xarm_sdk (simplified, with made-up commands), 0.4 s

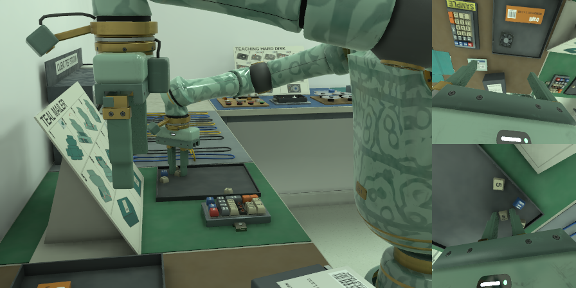R 560 -263 18, 1 0 -100, 86 -50 1, 25. L 575 385 257, 0 0 -100, 0 -100 0, 110. Base. Camera 495 866 408, -3 -96 -27, -100 3 0
right.set_servo_cartesian([560.2, -263.3, 18.3, 179.4, -0.1, 59.8])
right.set_gripper_position(193)
left.set_servo_cartesian([575.2, 384.7, 256.7, 180.0, 0.0, 0.0])
left.set_gripper_position(850)
base.move(0.0, 0.0, 0.0)

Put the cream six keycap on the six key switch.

right.set_servo_cartesian([559.7, -263.0, 18.3, 179.4, -0.2, 59.8])
right.set_gripper_position(100)
